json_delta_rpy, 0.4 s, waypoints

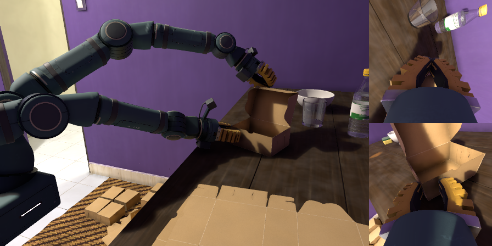R 579 520 43, 71 65 -27, 68 -73 0, 32. L 664 670 171, 76 16 -63, 62 -47 63, 0. Camera 785 -293 385, -39 86 -34, 92 40 -4

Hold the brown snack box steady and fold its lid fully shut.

{"right": {"position": {"x": -0.1, "y": 0.2, "z": 0.2}, "grip": 0.35}, "left": {"position": {"x": -12.2, "y": -40.3, "z": 3.4}, "rotation": {"roll": 0.7, "pitch": 6.0, "yaw": -1.8}}}
